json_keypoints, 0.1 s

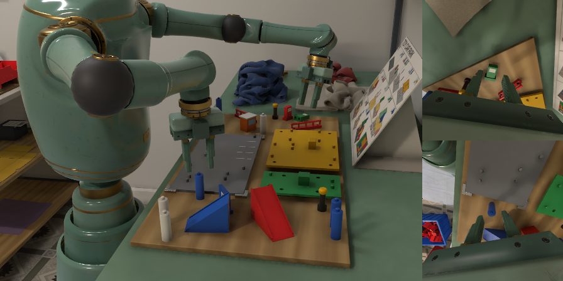R 343 -229 900, 0 0 -100, 91 41 1, 40. L 606 324 865, -19 -19 -96, 70 -72 0, 42. Base. Camera 523 -1142 1338, -15 91 -38, 99 15 -4
{"right": {"points": [342.9, -229.8, 1019.7, 316.2, -241.3, 899.5, 370.6, -217.1, 899.9]}, "left": {"points": [629.4, 347.1, 980.2, 627.7, 301.3, 864.9, 584.3, 346.2, 864.7]}, "base": [0.0, 0.0, 0.000]}

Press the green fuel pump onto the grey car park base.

{"left": {"points": [628.6, 346.8, 975.4, 627.0, 301.2, 860.2, 583.5, 345.9, 859.9]}}
